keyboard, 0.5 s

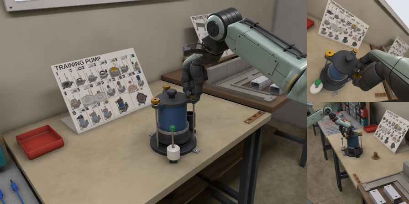R 115 314 760, -2 100 -1, -29 0 96, 16, tips 18 38 148, 32 73 149, 7 75 150, -13 51 68. Base. Camera 516, -2 40 91, 100 6 0

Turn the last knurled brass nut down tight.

> e37 x16 thumb 1 1 0 ring 0 1 -1
